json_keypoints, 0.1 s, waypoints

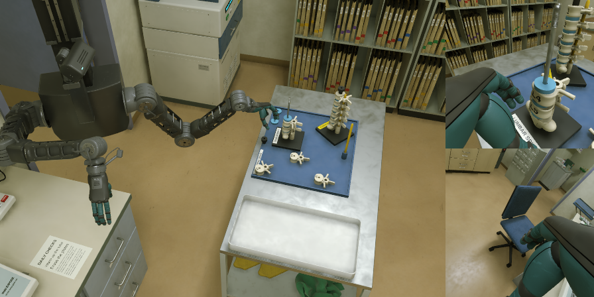R 592 72 326, 3 2 -100, 99 -12 3, 96, tips 15 -12 123, 21 106 124, 4 106 125, -13 107 122. L 106 814 133, 39 38 -84, 69 -72 -1, 64, tips 15 -7 125, 24 -86 125, 6 -87 125, -10 -40 66. Base. Camera 1598 290 1604, -68 13 -72, 21 98 -2
{"right": {"points": [588.0, 69.0, 445.7, 534.0, 78.5, 324.2, 649.2, 65.1, 327.3], "thumb": [15.0, -12.0, 123.1], "index": [21.1, 105.7, 124.2], "middle": [4.0, 106.3, 125.3], "ring": [-12.5, 106.7, 121.6]}, "left": {"points": [60.1, 768.0, 234.0, 135.5, 783.2, 132.7, 77.2, 844.3, 133.6], "thumb": [14.7, -6.9, 124.8], "index": [23.5, -86.1, 125.5], "middle": [6.2, -86.6, 125.2], "ring": [-10.1, -40.2, 65.9]}, "base": [0.0, 0.0, 0.000]}

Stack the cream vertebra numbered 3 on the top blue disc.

{"right": {"points": [587.7, 69.6, 445.4, 533.6, 79.1, 323.9, 648.8, 65.8, 327.0], "thumb": [14.9, -12.0, 123.1]}, "left": {"points": [90.4, 737.5, 216.1, 161.9, 770.2, 116.2, 91.7, 816.5, 116.6], "thumb": [15.0, -6.0, 124.4], "index": [23.5, -85.7, 125.5], "middle": [6.2, -85.0, 125.2], "ring": [-10.0, -40.4, 65.1]}, "base": [-0.2, 0.1, 0.000]}
